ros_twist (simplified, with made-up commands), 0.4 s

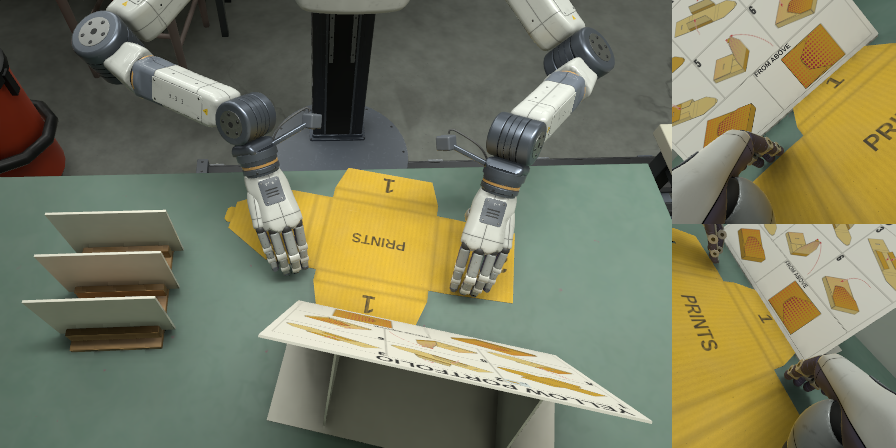R 617 -140 17, 9 4 -100, 94 34 10, 96, tips 17 -11 123, 21 106 124, 4 107 125, -12 106 122, -28 103 103. L 666 159 17, 9 -3 -100, -94 34 -10, 96, tips 16 11 122, 21 -106 124, 4 -106 125, -13 -107 121, -28 -104 102. Camera 1067 -108 832, -50 5 -86, 5 100 3

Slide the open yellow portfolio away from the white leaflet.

right_twist: {linear: {x: -0.017, y: -0.011, z: 0.001}, angular: {x: 0.00, y: 0.00, z: 0.00}}
right_gripper: {position: 0.096}
right_thumb: {thumb_x: -0.004, thumb_y: -0.001, thumb_z: -0.001}
right_index: {index_x: 0.000, index_y: 0.000, index_z: 0.000}
right_middle: {middle_x: 0.000, middle_y: 0.000, middle_z: 0.000}
right_ring: {ring_x: 0.000, ring_y: 0.000, ring_z: 0.000}
right_little: {little_x: 0.000, little_y: 0.000, little_z: 0.000}
left_twist: {linear: {x: -0.059, y: -0.008, z: 0.000}, angular: {x: 0.00, y: 0.00, z: 0.00}}
left_gripper: {position: 0.096}
left_thumb: {thumb_x: 0.002, thumb_y: -0.009, thumb_z: 0.004}
left_index: {index_x: 0.000, index_y: 0.000, index_z: 0.000}
left_middle: {middle_x: 0.000, middle_y: 0.000, middle_z: 0.000}
left_ring: {ring_x: 0.000, ring_y: 0.000, ring_z: 0.000}
left_little: {little_x: 0.000, little_y: 0.000, little_z: 0.000}
